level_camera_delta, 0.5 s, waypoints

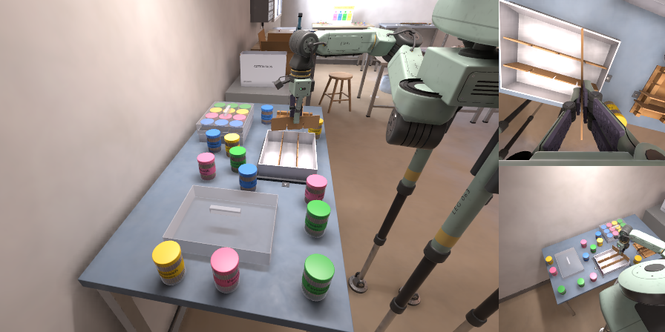R 164 370 816, 0 100 0, -10 0 99, 2. Base. Camera 506, -1 58 82, 100 1 0

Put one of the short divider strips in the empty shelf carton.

R473502438499532500498 B500500500
